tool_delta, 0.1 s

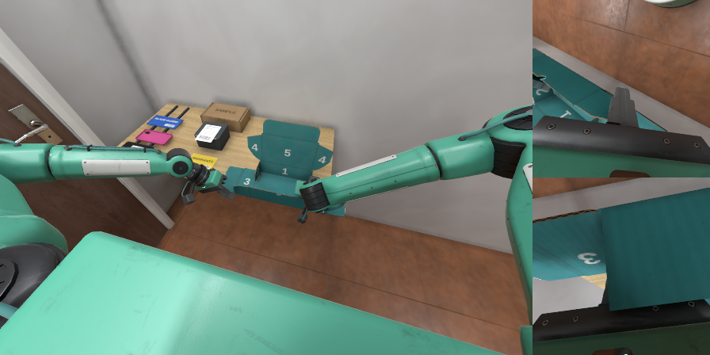R 168 565 413, 16 72 67, -97 0 24, 2. L -130 555 364, 58 81 -2, -79 57 24, 0. Base. Head 15 51. Camera 588, 0 78 63, 100 0 0

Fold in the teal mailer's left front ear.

R505498506500498500498 L488489510500500500500 B500500500
